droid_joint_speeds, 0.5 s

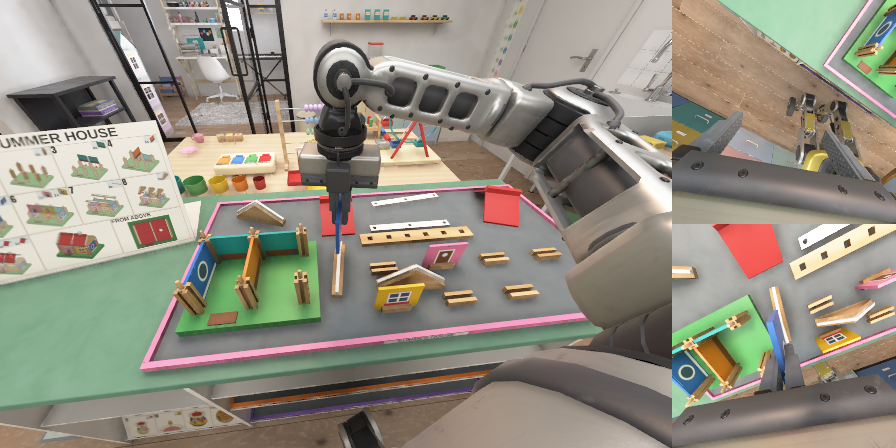R joints 95 46 -79 114 -81 102 -81, 388 -170 185, -1 -1 -100, -51 -86 1, 5. L joints 20 115 17 125 -47 104 -140, 243 323 318, 0 0 -100, 0 -100 0, 110. Torso joints 358. Base. Head -25 42. Camera 116 -35 438, 67 -32 -67, -42 -91 0

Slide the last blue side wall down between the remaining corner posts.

[-0.04, -0.47, -0.05, -0.30, -0.11, -0.05, -0.21, 1.00, 0.00, 0.00, 0.00, 0.00, 0.00, 0.00, 0.00, 0.00, 0.000, 0.000, 0.000, 0.000, 0.00, 0.00]
